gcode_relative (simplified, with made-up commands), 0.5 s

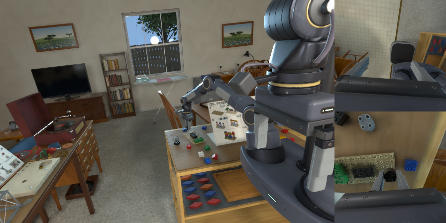R 261 -756 63, 0 0 -100, 18 -98 0, 30. L 353 271 463, 0 0 -100, 0 -100 0, 110. Base. Camera 573 503 661, -12 -94 -33, -98 16 -11

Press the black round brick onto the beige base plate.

T1 G91 G1 X0.6 Y0.6 Z-23.4 A0.0 B0.0 C0.0 S0.4
T2 G91 G1 X0.1 Y-0.4 Z0.1
